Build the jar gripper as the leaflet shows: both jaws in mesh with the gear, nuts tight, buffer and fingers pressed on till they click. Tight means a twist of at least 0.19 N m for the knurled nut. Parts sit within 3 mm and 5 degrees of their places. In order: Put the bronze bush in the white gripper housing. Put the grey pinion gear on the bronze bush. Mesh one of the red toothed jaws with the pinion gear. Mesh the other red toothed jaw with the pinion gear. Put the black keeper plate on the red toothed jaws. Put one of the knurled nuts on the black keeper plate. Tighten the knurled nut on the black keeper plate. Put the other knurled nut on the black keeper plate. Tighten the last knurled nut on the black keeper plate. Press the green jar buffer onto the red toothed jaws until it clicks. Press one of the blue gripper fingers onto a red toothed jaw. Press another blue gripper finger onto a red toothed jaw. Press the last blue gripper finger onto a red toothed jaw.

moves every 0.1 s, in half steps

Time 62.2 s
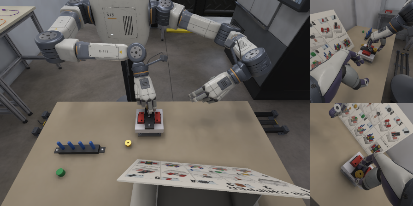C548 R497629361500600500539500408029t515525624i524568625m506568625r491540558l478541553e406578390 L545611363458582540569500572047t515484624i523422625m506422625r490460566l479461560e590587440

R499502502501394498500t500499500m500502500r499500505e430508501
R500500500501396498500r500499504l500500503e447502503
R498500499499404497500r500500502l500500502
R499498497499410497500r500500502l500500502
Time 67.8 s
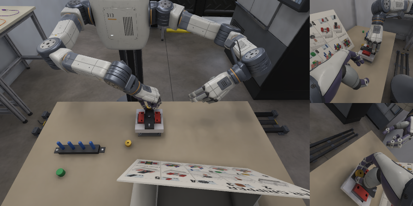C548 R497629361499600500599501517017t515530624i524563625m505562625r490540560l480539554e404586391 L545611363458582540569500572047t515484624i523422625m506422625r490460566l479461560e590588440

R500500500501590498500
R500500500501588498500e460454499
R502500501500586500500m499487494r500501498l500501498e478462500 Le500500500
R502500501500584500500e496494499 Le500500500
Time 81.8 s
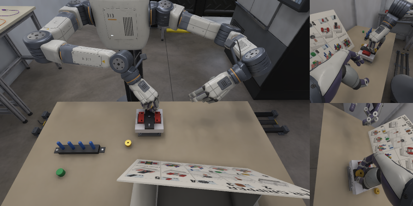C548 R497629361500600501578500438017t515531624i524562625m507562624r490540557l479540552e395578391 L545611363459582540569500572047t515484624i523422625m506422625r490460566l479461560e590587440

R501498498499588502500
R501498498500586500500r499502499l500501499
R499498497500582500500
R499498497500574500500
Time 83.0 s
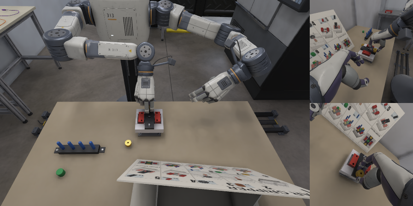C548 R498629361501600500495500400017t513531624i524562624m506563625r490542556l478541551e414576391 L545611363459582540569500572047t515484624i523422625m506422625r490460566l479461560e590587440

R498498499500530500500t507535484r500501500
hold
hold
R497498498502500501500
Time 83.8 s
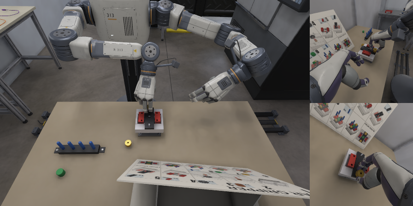C548 R498629361501600500478500402017t513531624i524562624m506563625r490543556l478541551e418577392 L545611363459582540569500572047t515484624i523422625m506422625r490460566l479461560e590587440

R498498499502530501500
R498498499502514501500
Rt509534484m499483491
hold
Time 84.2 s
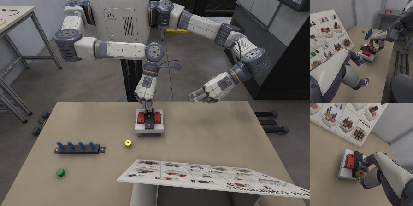C548 R498629361500600500469500405017t513531624i524562624m505563625r490543556l478541551e422577393 L545611363458582540569500572047t515484624i523422625m506422625r490460566l479461560e590587440

hold
R497498498500486500500t504519494i499492498m501491497
R497498498500476500500t499500500i500499500m501500501e473490494
R497498498500480500500t499498500i500502500m501503501
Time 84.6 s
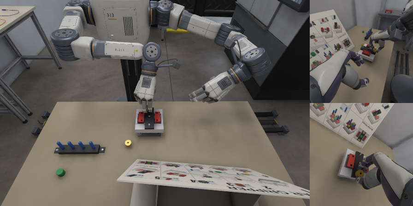C548 R497629361500600500479500402019t514528624i524562625m506563625r490543556l478541551e420577392 L545611363458582540569500572047t515484624i523422625m506422625r490460566l479461560e590587440

Rt498497500i500504500m500505500
Rt499494499i500508500m500508500r500499502l500499501
Rt500494500i500508501m500506500r500500504l500499504
Rt501496500i500504500r500499504l500499503
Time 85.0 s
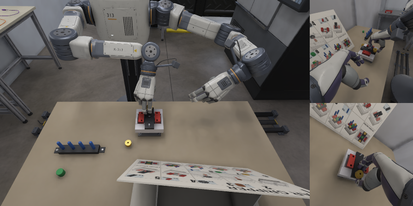C548 R497629360500600500480500402033t513522624i524570625m506570625r490542559l478540553e419576392 L545611363458582540569500572047t515484624i523422625m506422625r490460566l479461560e590587440

Rt502499500i500501500r500497504l501499506
Rt501501500r500498504l501499504
R500490500502498501500t501501500r500498504l501499504
R498470499502494501500r500500502
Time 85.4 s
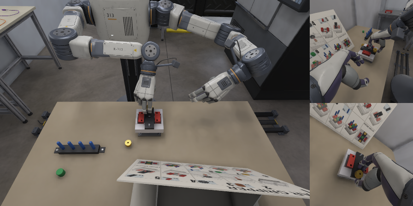C548 R497628360500600501481500402033t515522624i524570625m506571625r490540564l479539559e419576392 L545611363458582540569500572047t515484624i523422625m506422625r490460566l479461560e590587440

R485458487501480506500r500500502 L487500494497498498500t500497500i500501500m500501500
R462460470501462513500l500500501 L467502485494492494500t501488499i500505500m500505499r500500498l500499498
R440468452500450517500r500500502 L440504471491486489500t500496500i500502500m500502500r500499500l500499500
R425478440498446518500e413474497 L418508461488482485500t501487498i500507499m500507499r500500498l500500498
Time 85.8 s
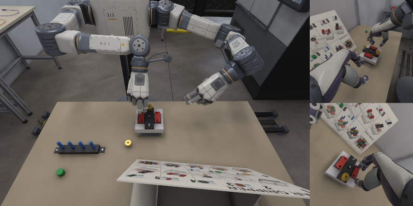C548 R488620353491600499509500400033t515523624i524570625m506571625r490540566l479539560e410571391 L537612359461586533564500577037t516477624i523425625m506425625r490460565l479460559e590587439

R418488435498446518500 L405510455487480484500t500499500i500502500m500501500r500500501l500500501
R416494436496446517500 L402514453487478484500t500491498i500505499m500505499r500500498l500500499
R416496436493446517500 L403516451486478481500t499507502i500498501m500498501r500500502l500500501
R414500434492448516500 L402520453486478481500t499507501r500500501e466496450
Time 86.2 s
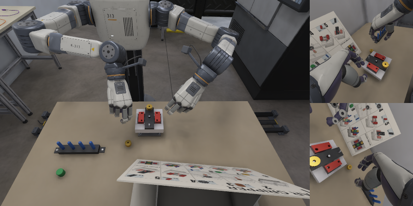C548 R473619341481598492541500409033t515523624i524570625m506571625r490540566l479539560e391569391 L520615350467592522553499585028t516472623i523429625m506429624r490460564l479461558e585588431

R414502434491450513500 L402522453488478482500e457492442
R411504435489448512500 L400526452489478481500e447492435
R413508436488448514500 L402530453489478481500
R411510435487448513500 L402534453490478479500
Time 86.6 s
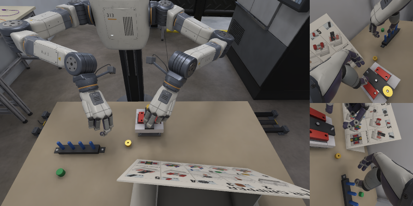C548 R455620328477595477571500429033t515523624i524570625m506571625r490540566l479539560e376570395 L500620340477597510540500592039t515480624i523427626m506426625r490460566l479461559e575587418

R413512436486448510500 L406542453492478480500
R413512436484448509500 L409546453493476478500
R413514436483448508500 L419556459494476477500
R413518439483448508500 L433566467494478477500e413512453
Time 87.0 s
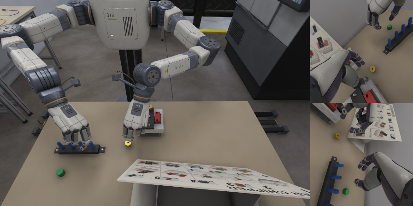C548 R435622312484589458593500463033t515523624i524570625m506571625r490540566l479539560e366576399 L480631330493600503523499597039t515480624i523427626m506426625r490460566l479461559e557588405

R417522441482450505500 L457570478493482481500e434516470
R420526443481450504500 L480560491496488488500e462514484
R433528452483454503500 L497542498e486512495
R455522467487464501500 L501520498e496510499
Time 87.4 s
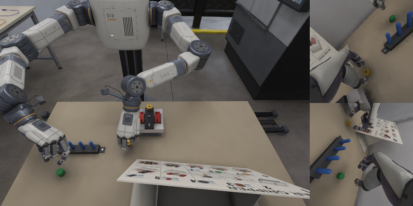C548 R421627301498584445600499495033t515523624i524570625m506571625r490540566l479539560e364585400 L476642327500600500516500599039t515480624i523427626m506426625r490460566l479461559e548591401

R475514480492476502500
R488508492
hold
hold
hold
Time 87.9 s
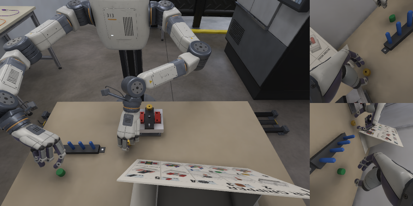C548 R419629299502582443600500503033t515523624i524570625m506571625r490540566l479539560e367588399 L476642327500600500516500599039t515480624i523427626m506426625r490460566l479461559e548592401

Ri500502501
Rt500493501i499510502m500493496
Rt500481502i496522502m499478480
Rt500471500i496529499m500473460
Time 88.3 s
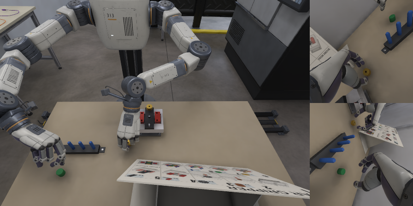C548 R419629299502582443600500503045t515511626i522586628m505555613r490540566l479539560e367588399 L476642327500600500516500599039t515480624i523427626m506426625r490460566l479461559e548592401

Rt501473498i495525497m501481459
Rt500482497i494514496m501495471
Rm501500487
Rt500497499m500500495
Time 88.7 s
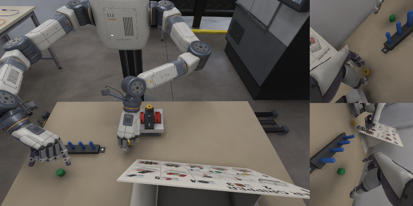C548 R419629299502582443600500503071t515489623i516605624m506544577r490540566l479539560e367588399 L476642327500600500516500599039t515480624i523427626m506426625r490460566l479461559e548592401

Rm500500498
hold
Rm500500499
Lt500497500i500503500m500502500
L499508502t500495500i500506500m500505500
L499520502i500506500
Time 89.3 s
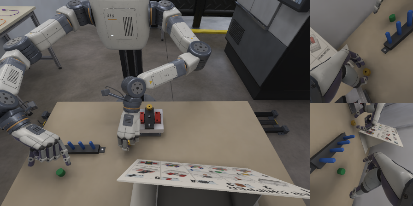C548 R419629299502582443600500503072t515488623i515605623m506543574r490540566l479539560e367588399 L476643327500600500516500599032t515477624i523430626m506429625r490460566l479461559e548592401

L499528502t500496500i500506500m500505500
L500528500t500496500i500506500m500505500
L500520500i500506500m500505500
Lt500497500i500506500m500505500
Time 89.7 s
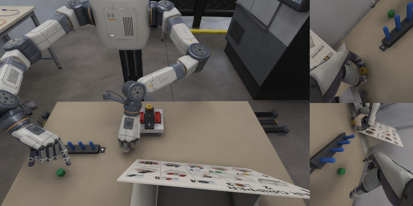C548 R419629299502582443600500503072t515488623i515605623m506543574r490540566l479539560e367588399 L476648327500600500516500599022t515473624i524437626m506435625r490460566l479461559e547595401

Lt500499500i500501499m500505500
Li500503499m500501500
Lt501488497i499507498m500505498r500500499l500500499
Lt502479494i498512497m499508496r500500497l501500497
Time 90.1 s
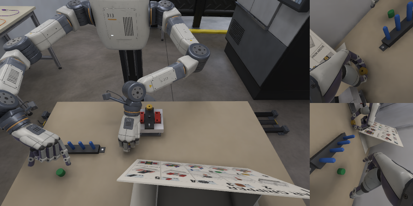C548 R419629299502582443600500503072t515488623i515605623m506543574r490540566l479539560e367588399 L476648328500600500516500599020t515473624i524438626m506437625r490460565l478461559e547595401

hold
Lt502479494i498512496m499509496r500500497
Lt502479493m500510496r500500497l501500498
Ll500500498
Lt502478493r500500497l500500498
